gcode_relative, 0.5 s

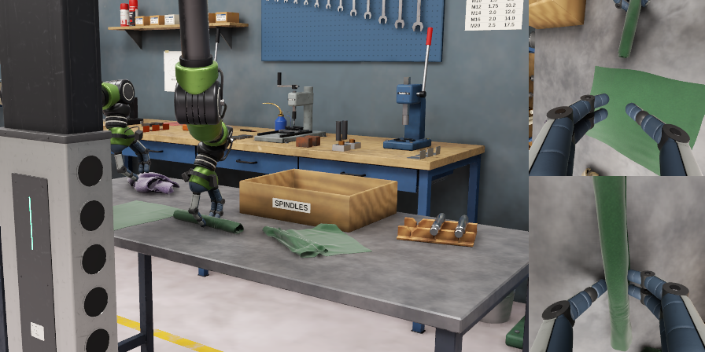R 382 7 20, 14 -1 -99, 99 -5 14, 24, tips 0 -21 145, 12 21 146, -12 20 146. L 338 232 136, 44 -16 -88, -90 -7 -43, 23, tips 0 21 146, 12 -19 146, -12 -19 147. Base. Camera -971 -1190 458, 79 59 -17, 60 -80 0

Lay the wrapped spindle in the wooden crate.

T1 G91 G1 X-0.2 Y0.4 Z18.1 A0.0 B0.0 C0.0 S9.6
T2 G91 G1 X0.0 Y0.0 Z0.0 A0.0 B0.0 C0.0 S22.9
